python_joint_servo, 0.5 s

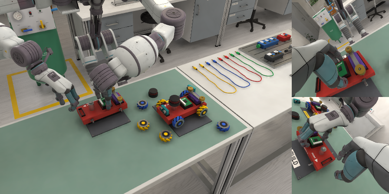R joints 88 89 -75 125 77 -43 9, 564 -382 134, 0 0 -100, 86 51 0, 38, tips 22 29 153, 34 87 155, 9 87 154. L joints 105 -1 -95 72 -61 95 74, 563 -218 79, -5 2 -100, 100 0 -5, 65, tips 21 -15 153, 34 -100 155, 9 -100 155. Torso joints 451. Base. Camera 1369 -455 780, -67 38 -64, 50 86 -1
right.servo_j([1.529, 1.560, -1.309, 2.189, 1.340, -0.747, 0.151])
right.gripper.move(0.038)
right.move_thumb(0.022, 0.029, 0.153)
right.move_index(0.034, 0.087, 0.155)
right.move_middle(0.009, 0.087, 0.154)
left.servo_j([1.830, -0.018, -1.651, 1.259, -1.071, 1.657, 1.290])
left.gripper.move(0.065)
left.move_thumb(0.021, -0.015, 0.153)
left.move_index(0.034, -0.100, 0.155)
left.move_middle(0.009, -0.100, 0.155)
torso.move(0.451)
base.move(0.000, 0.000, 0.000)

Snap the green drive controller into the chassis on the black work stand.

right.move_middle(0.008, 0.087, 0.154)
left.servo_j([1.829, -0.011, -1.646, 1.261, -1.075, 1.650, 1.277])
left.gripper.move(0.064)
left.move_index(0.033, -0.100, 0.155)
